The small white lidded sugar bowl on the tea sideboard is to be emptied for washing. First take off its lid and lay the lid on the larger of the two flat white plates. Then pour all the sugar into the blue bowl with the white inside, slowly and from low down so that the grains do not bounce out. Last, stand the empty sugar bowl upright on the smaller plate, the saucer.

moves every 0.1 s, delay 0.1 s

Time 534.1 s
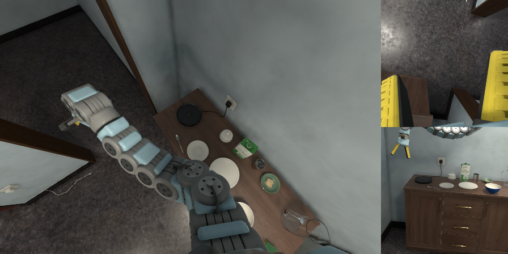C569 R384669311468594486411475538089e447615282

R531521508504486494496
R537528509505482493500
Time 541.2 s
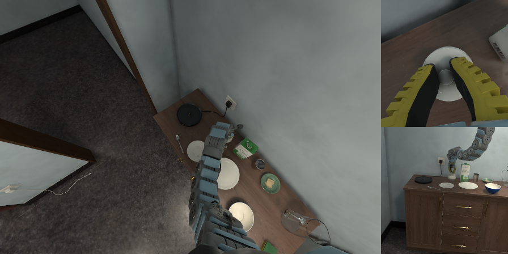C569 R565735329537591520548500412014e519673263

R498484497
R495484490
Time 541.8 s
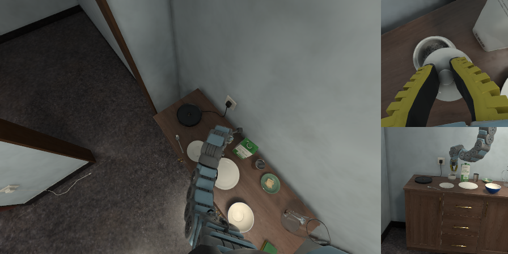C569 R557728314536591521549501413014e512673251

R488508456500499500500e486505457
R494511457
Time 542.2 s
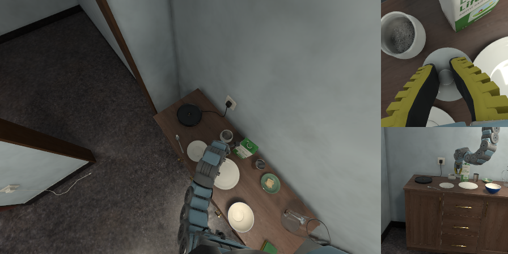C569 R555733295536591522550501413014e507675232

R503515457e495503461
R502514457499499500500e494501462
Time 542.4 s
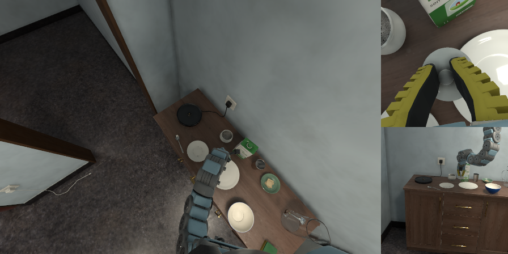C569 R556736286536591521550500414014e506676223

R502512460500499500500e495501463
R503512463e496500466
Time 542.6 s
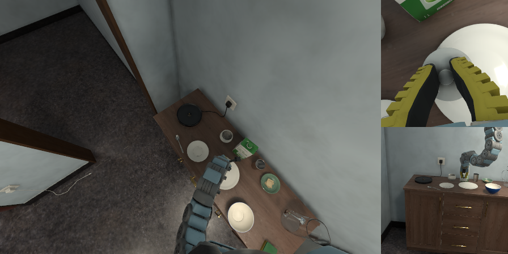C569 R556738279536591522551500414014e506676214

R502510469e497500472
R501507477e497499480
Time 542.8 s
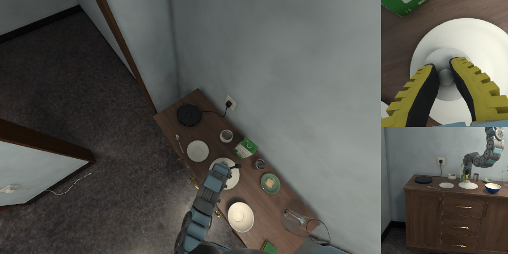C569 R557740272536591522551500414014e505676208

R501505486
R500503494
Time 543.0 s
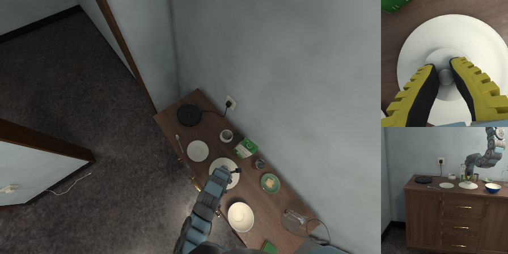C569 R557741268536591522551500414014e505676205

hold
hold
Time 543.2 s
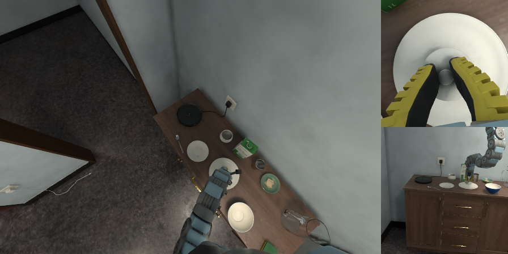C569 R557742268536591522551500414014e504676205

hold
R500503500
R500507500
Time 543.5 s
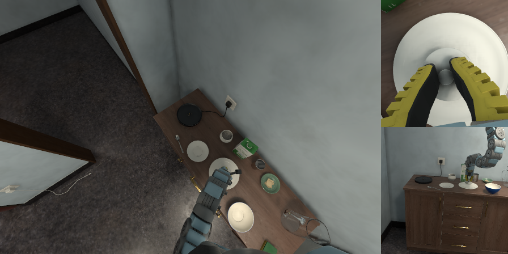C569 R557742268536591522551500414014e505676205

R500511500
R500514501
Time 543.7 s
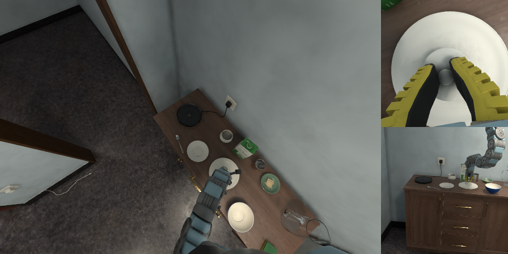C569 R557745268536591521551500414014e505677205

R500513501
R500511500500499500500e499504501
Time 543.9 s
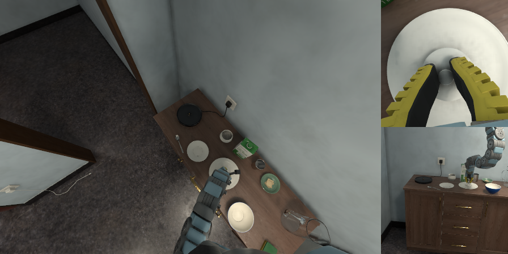C569 R557748268536591521551500414014e505678205

R500507500
R500503501500500500540
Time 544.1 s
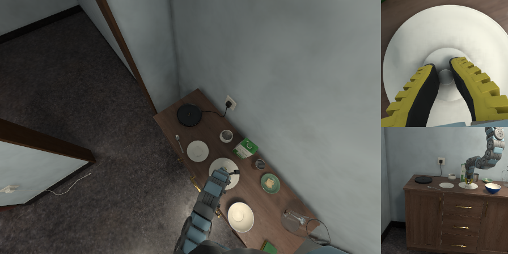C569 R557750268536591521551500414014e505679206

R500501501500500500540
R500501500501500500539
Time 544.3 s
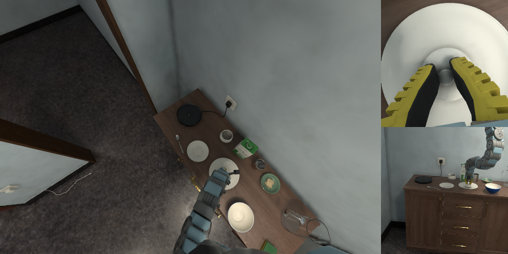C569 R557750268536591521551500414027e505679206

hold
R500500500500500500500
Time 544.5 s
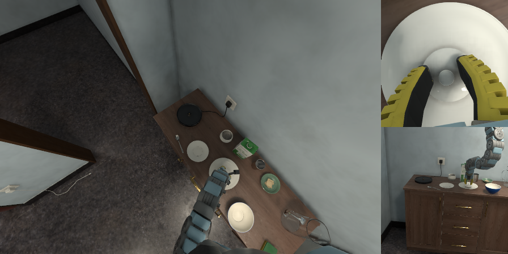C569 R557750268536591522551500414050e505679205

hold
hold
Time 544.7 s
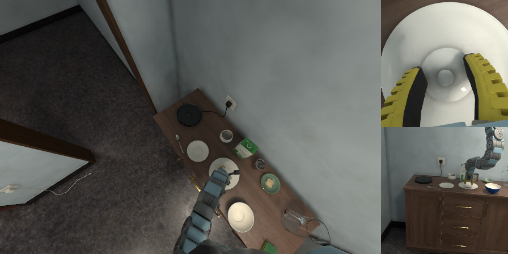C569 R557750268536591522551500414051e505679206

hold
R500496500
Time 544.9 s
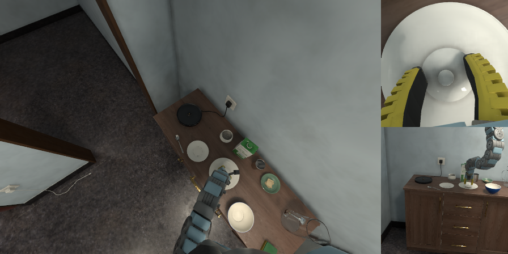C569 R557750268536591522551500414051e505679206

R499491500
R498485500
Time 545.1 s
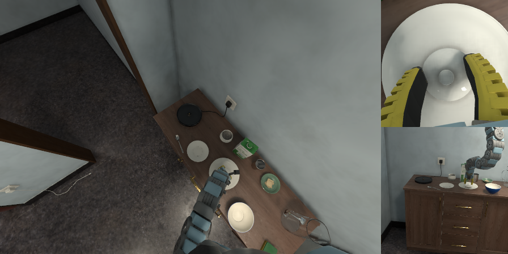C569 R557748268536591522551500414051e505678205

R497480501500500500504e495492499
R497479508500501498500
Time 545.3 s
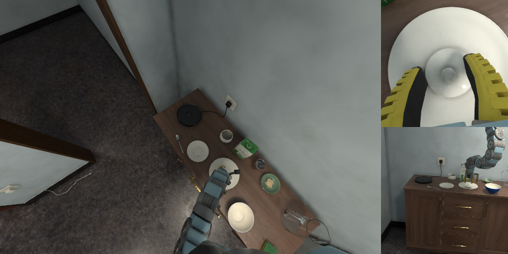C569 R556742269537590522551500414055e504677205

R497480519501502497517
R496484532502503496500
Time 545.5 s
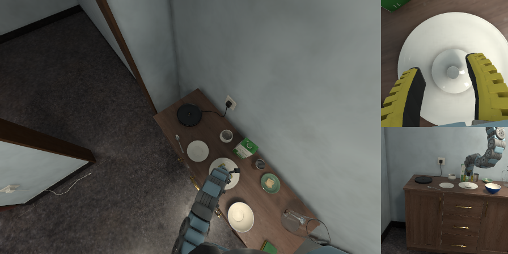C569 R556739272539589523550500414067e503676208

R495489541503504494514e489500536
R495491548503504493500e487500541
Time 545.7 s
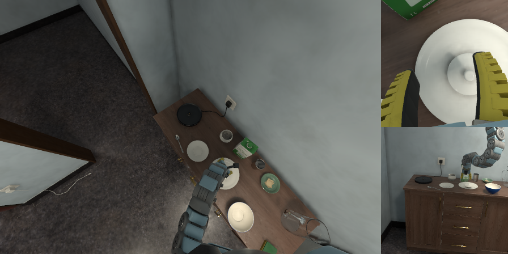C569 R555737281543587523548500412079e500676215

R495493549504504493512e490501542
R496496550505504492500e491502540
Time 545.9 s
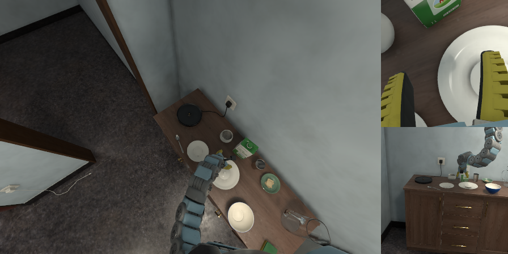C569 R553735295551583524544499410092e498676225

R496498548505504490500e493504537
R495504544506503488500e495507532
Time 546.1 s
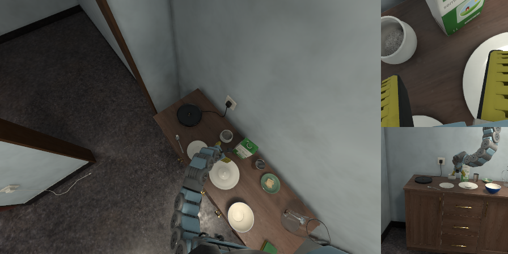C569 R552735306559577525541499409092e496677234

R494508542507503486500e501511528
R494510536507502486500
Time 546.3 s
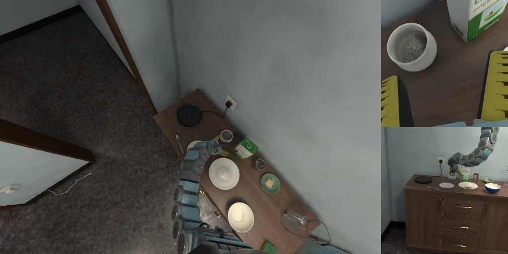C569 R551737313566570527539499408092e496679241

R497508530506501488500
R497507520504501492500
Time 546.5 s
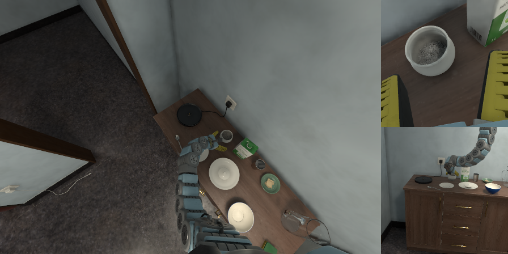C569 R550738320573562529538499407092e497681247

R499505512503501495500
R500502505
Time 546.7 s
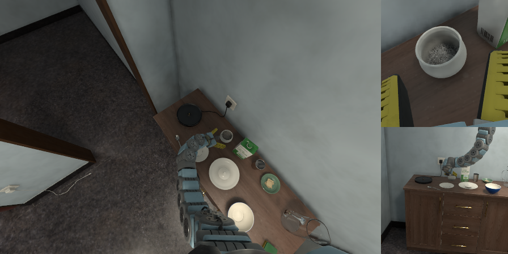C569 R550739324577557530537500407092e497682250

hold
hold
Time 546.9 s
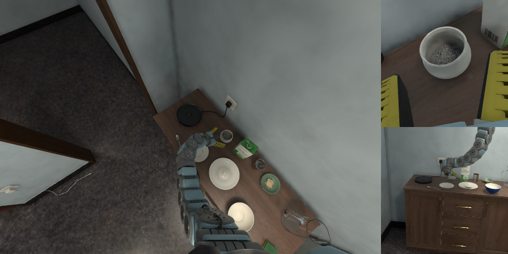C569 R550739324576557530537500407092e498682250

hold
hold
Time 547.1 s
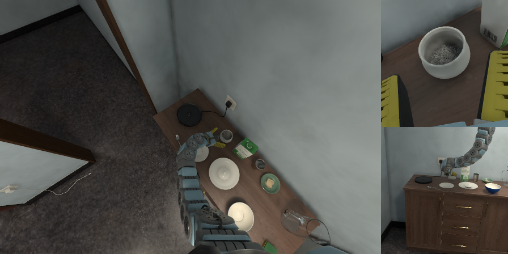C569 R550739323576558530537500407092e498682250

hold
R504503501
R509507503
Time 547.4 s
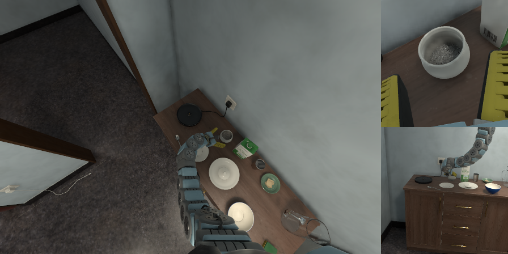C569 R551740324576558530537500407092e498682251

R515511506
R519514508
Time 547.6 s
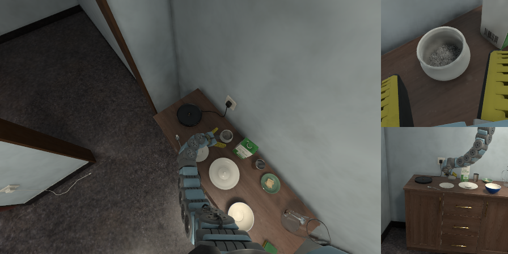C569 R553742324576557530537500407092e501683253

R519514509
R518513508
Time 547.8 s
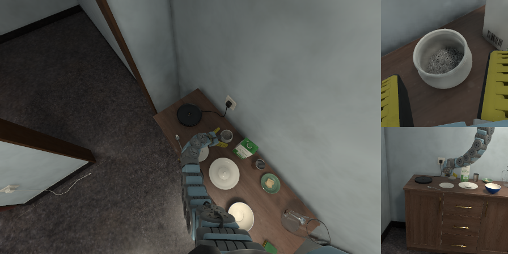C569 R558746327577557530536500407092e505684256

R516512507
R515512505
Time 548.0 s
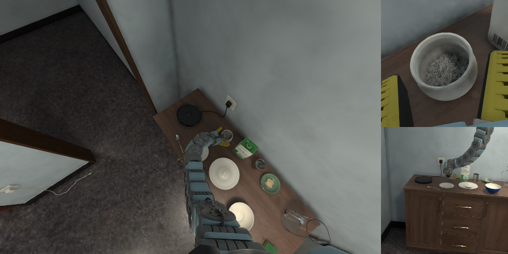C569 R562749328577557530536500407092e508684259

R513509505
R510507505
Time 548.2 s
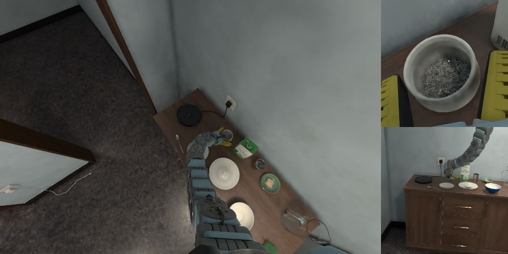C569 R565751329577557530536500407092e510684262

R505505502
R503503501
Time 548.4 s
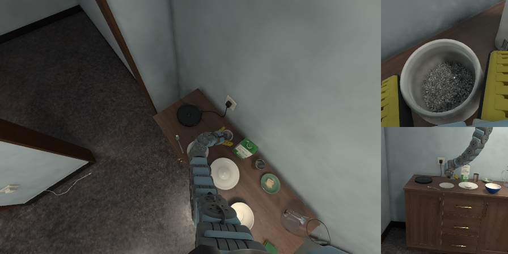C569 R567752330576557530537500407092e511684263

R502502500
hold
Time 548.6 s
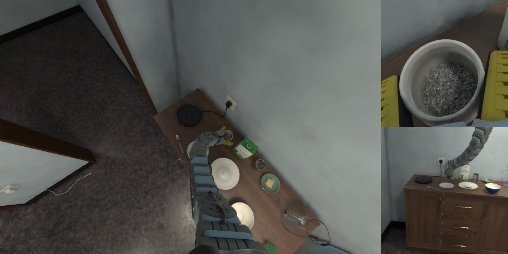C569 R567753330576557530537500407092e512684263

R501500499500500500490
R501500499500500500460
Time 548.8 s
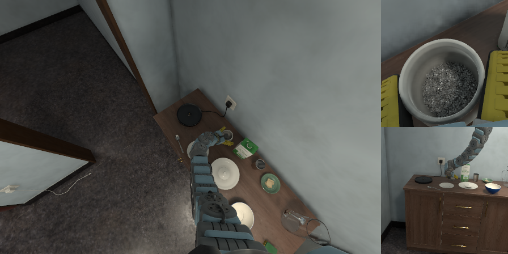C569 R567753330576557530537500407092e512684263

R501500499500500500490
R500500500500500500460
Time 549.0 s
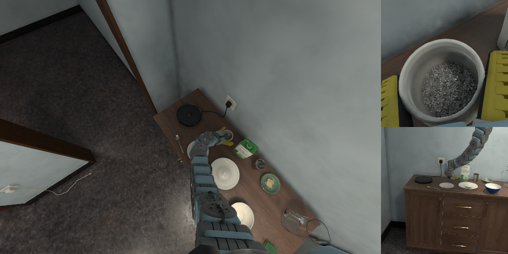C569 R567753330576557530537500407092e512684263

R500500500500500500460
R500500500500500500460
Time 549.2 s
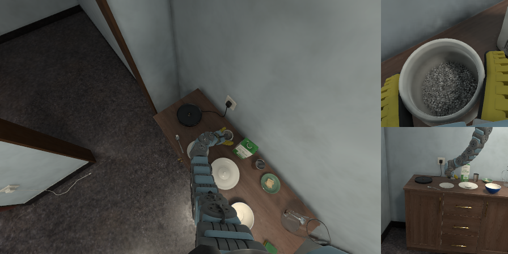C569 R567753330576557530537500407084e512684263

R500500500500500500490
R500500500500500500490
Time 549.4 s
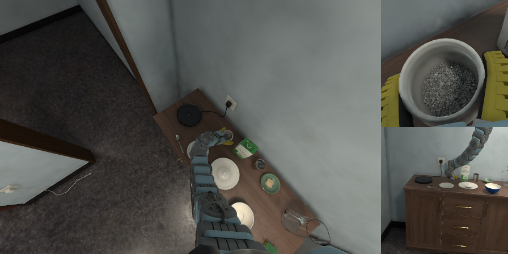C569 R567753330576557530537500407084e512684263

R500500500500500500490
hold
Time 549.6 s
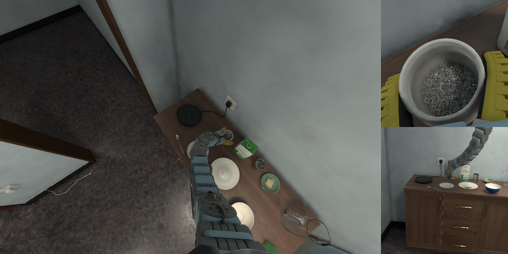C569 R567753330576557530537500407084e512684263

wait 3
R499497500
R498492499
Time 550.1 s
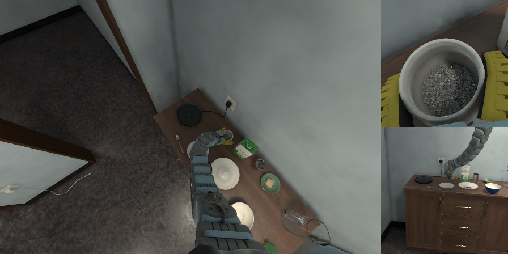C569 R567752330576557530537500407084e512684263

R496486499
R494481497
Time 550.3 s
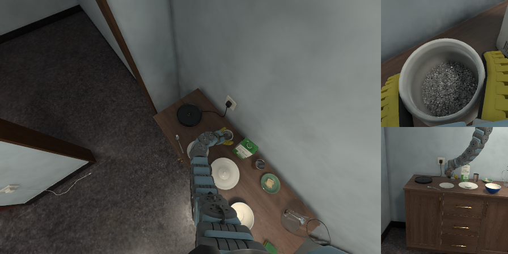C569 R566749330576558530537500407084e511684261

R488477494500502499500
R483478489500503499500
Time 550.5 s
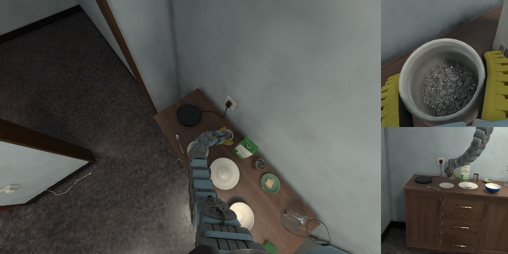C569 R564744328576558529536500407084e508683257

R476482481500504499500e475496484
R471485476500506499500
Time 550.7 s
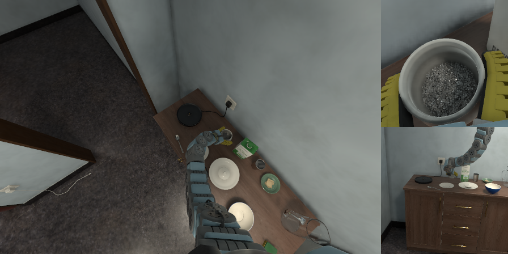C569 R561741325576558528534500406084e503682253

R469486473500508499500
R474489467500510498500
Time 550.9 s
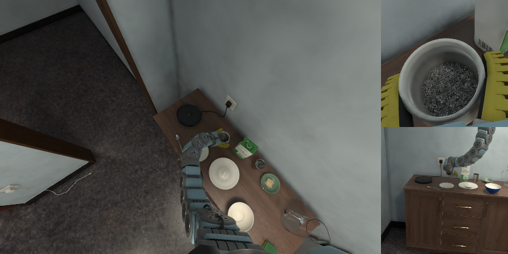C569 R554738320577559525530501405084e497681248

R484488463500512498500
R494487458499515499500
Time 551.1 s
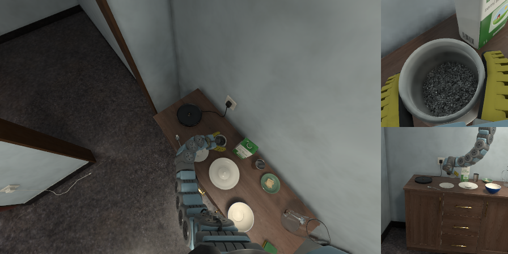C569 R548734309580558517521501402084e493680243

R506487452499518499500
R513488449500519499500e495496486
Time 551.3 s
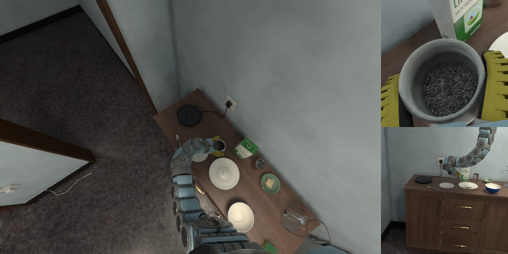C569 R548732302581558510511501401084e491679239

R516488449501520498500
R517489449503519497500
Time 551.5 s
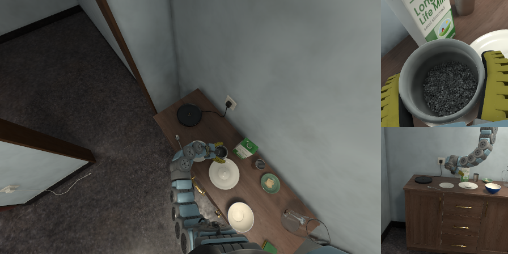C569 R553729287581558496493502400084e491678235

R517492450505517496500
R516493453508515494500
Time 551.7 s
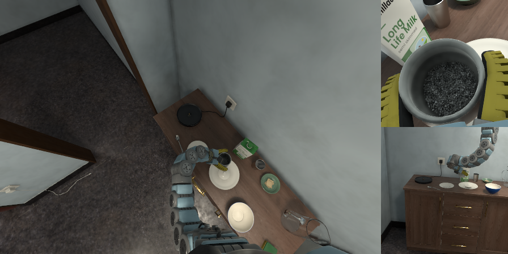C569 R557727276581557488481506402084e492678229

R516494454510514493500e502500470
R516495454512513493500e501499468
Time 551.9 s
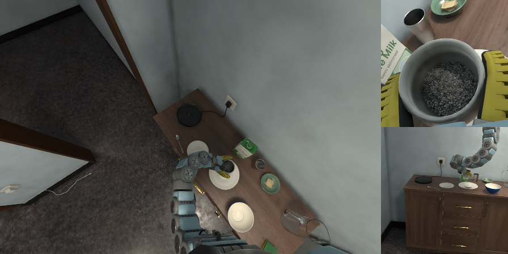C569 R560726266582554484471515405084e493678222

R516495456513512493500e503499467
R516496455512512493500e504499467
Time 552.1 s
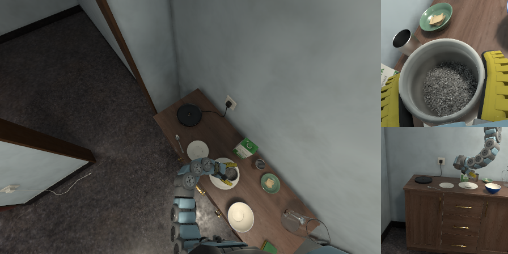C569 R563725258583553482465523409084e493678214

R516495456512512493500e504498469
R516495455512512493500e504497470
